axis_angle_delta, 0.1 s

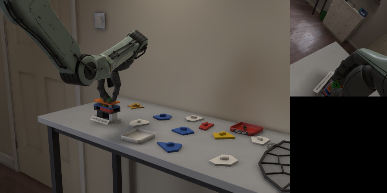R 623 233 112, 0 0 -100, -25 97 0, 17, tips 20 36 148, 31 72 150, 8 72 150, -14 52 67. Camera -401 -961 499, 70 68 -24, 69 -72 -1

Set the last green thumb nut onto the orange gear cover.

position: 0.0 0.0 -0.3; rotation: 0.38 -0.92 -0.13 0.1; gripper: 0.2; thumb: 0.0 0.9 -0.2; index: -0.1 -0.6 -0.2; middle: 0.0 -0.3 -0.1; ring: 0.0 0.0 0.0
